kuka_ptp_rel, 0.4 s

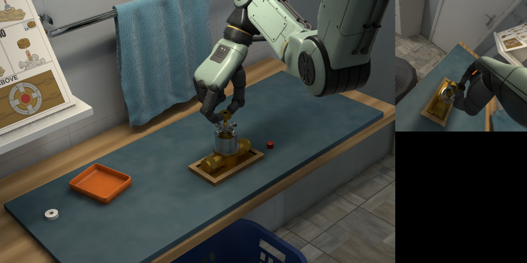R joints 42 14 83 35 -110 -106, 450 -199 140, -1 0 -100, 31 95 0, 8, tips 23 36 128, 25 74 131, 8 54 76, -13 52 67. Torso joints 786. Camera -98 792 814, 45 -72 -53, -87 -50 -6

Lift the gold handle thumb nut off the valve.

PTP_REL {A1 2.31, A2 -1.93, A3 4.34, A4 1.57, A5 4.21, A6 10.04}
GRIP(0.0)
